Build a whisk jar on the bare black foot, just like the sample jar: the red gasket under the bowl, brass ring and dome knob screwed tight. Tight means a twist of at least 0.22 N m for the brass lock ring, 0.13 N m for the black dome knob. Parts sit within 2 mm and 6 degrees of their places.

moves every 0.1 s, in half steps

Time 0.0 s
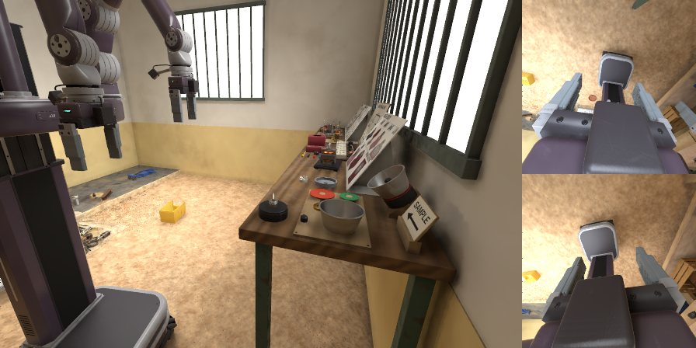C518 R408537380499600500486500401094e387413380 L437519450500600500486500401094e395408463

R498498500 L498498500
B502501497
B507504488
B513507476
B520511463
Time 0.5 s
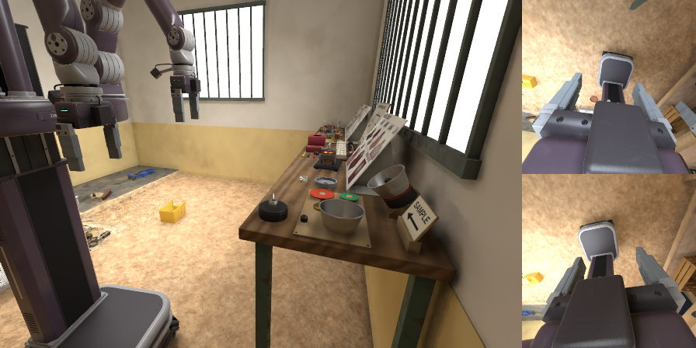C518 R409537377499600500481500402094e389413379 L441519446500600500482500402094e399408462

B527514452
B533517442
B538519434
B542521427
R500500500 B544522422
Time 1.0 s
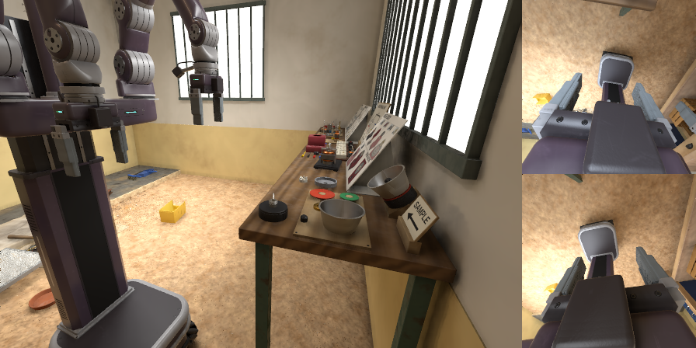C518 R416537368499600500459500409094e396413375 L463519428500600500460500408094e424408453

L500500500 B546522420
B546522419
B545522421
B543521424
B541520429
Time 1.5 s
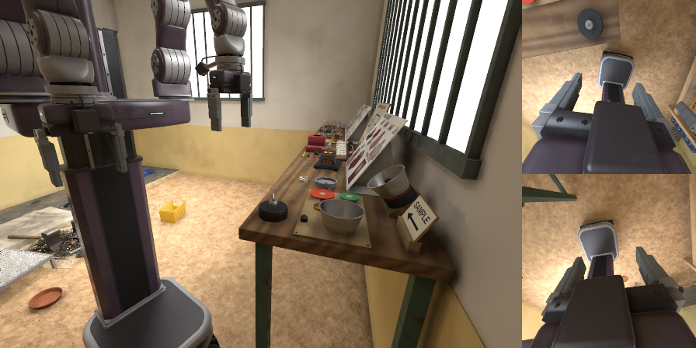C518 R421537354499600501435500424094e403413366 L483519398499600500436500423094e452408434

B536518437
B530516447
B524513457
B518509468
B511505481
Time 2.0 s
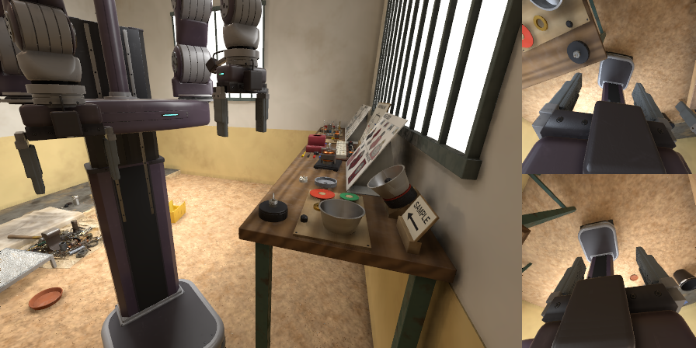C518 R422537346499600501424500435094e406413360 L490519379499600500424500435094e467408418

hold
hold
hold
hold
hold
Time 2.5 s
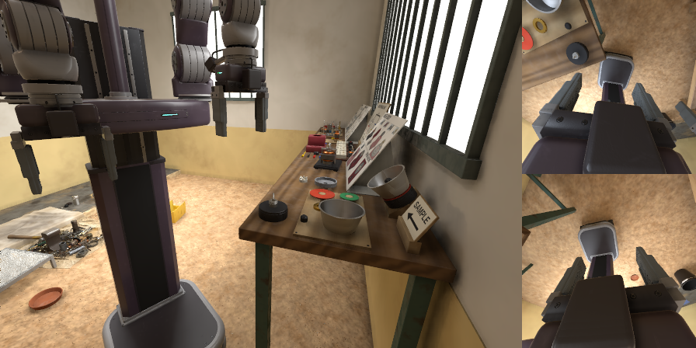C518 R421537346499600501423500436094e406413360 L490519379500600500424500435094e468408417

L519508518500496500500
L538518538500490500500
L556526558500484500500
L569532566500482500500
L574536573500482498500
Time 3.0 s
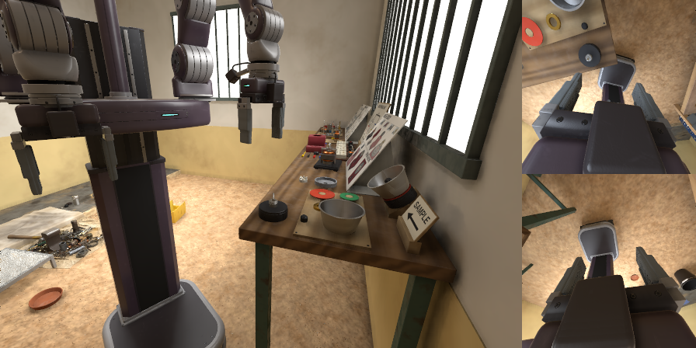C518 R421537346499600501423500436094e406413360 L503525390499600500432499427094e475411419

L576536571500480498500
L576534571500480498500
L574534573502480498500
L574534573502480498500
L574534573500480498500
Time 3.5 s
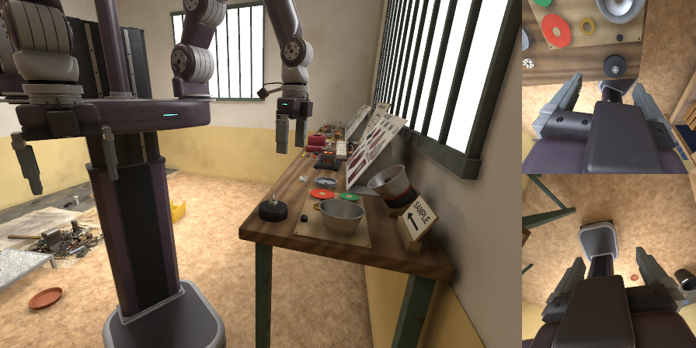C518 R422537346499600501423500436094e406413360 L523535408498600499446499416094e490417425

L574534571501482496500
L574536571503482496500
L574536571502480498500
L574534571502480498500
L572532571500480498500
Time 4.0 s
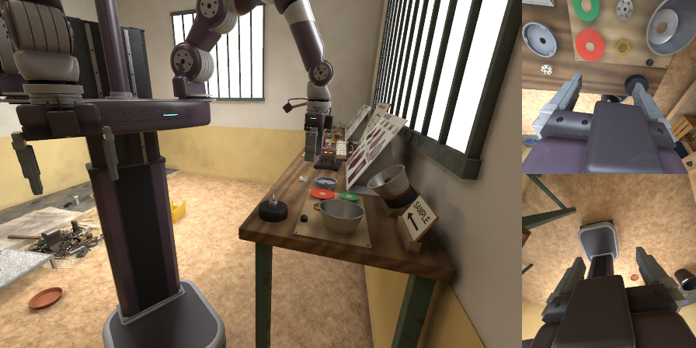C518 R422537346499600501423500436094e406413360 L542544425499600500461499408094e505427434

L567530566500484498500
L553524555502490498500
L539518540503494496500
L521508520
hold
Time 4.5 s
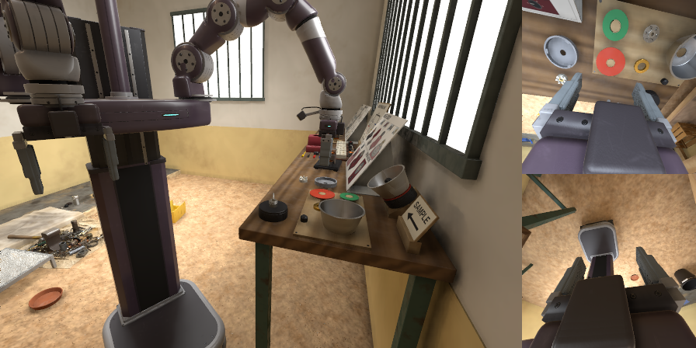C518 R422537346499600501423500436094e406413360 L553549435499600500467500405094e513436441

hold
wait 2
L498498502
hold
L496496501
hold
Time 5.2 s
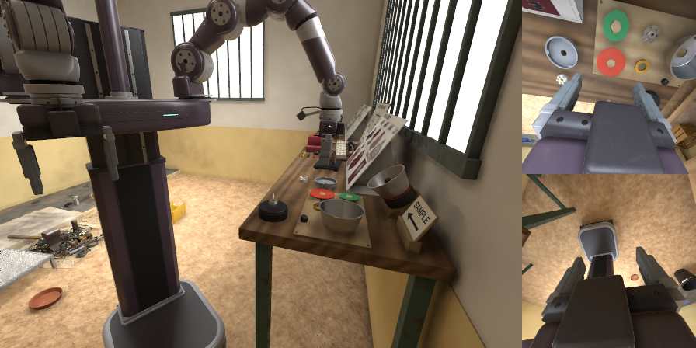C518 R422537346499600501423500436094e407413360 L553549436500600500467500405094e513436441

hold
hold
R498502502 L498502500
R498514502e500516500 L496512499e502514500
R498530500e500532500 L496528499e502530500
R496546499e503544496 L498544502e502544500
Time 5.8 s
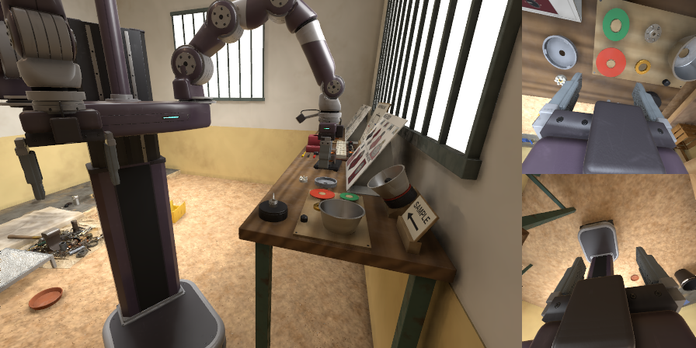C518 R422541346499600501423500436094e407416360 L553552435500600500467500405094e513439441

R496550499e505548495 L498548500e504550501
R498548500e505546497 L498546500e502548500
R498542500e502544498 L498542500e502544500
R498538502e500540500 L498538502e500542500
R498536502e498538502 L496536501e500540500
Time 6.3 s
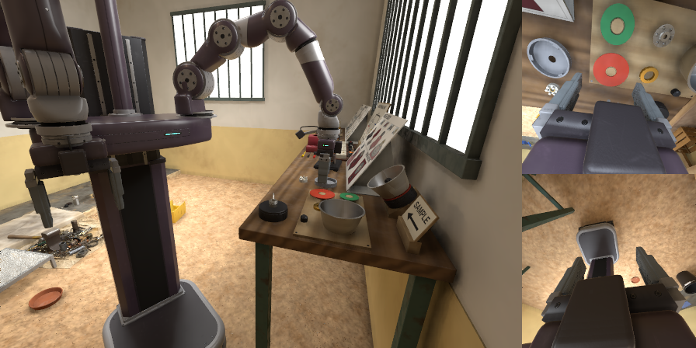C518 R422553346499600501423500436094e408428359 L553565435500600500467500405094e514451441

R496538501e498540502 L498536502e500540500
R496536499e498540502 L498536500e500540500
R498528500e493532507 L498526500e496532501
hold
hold
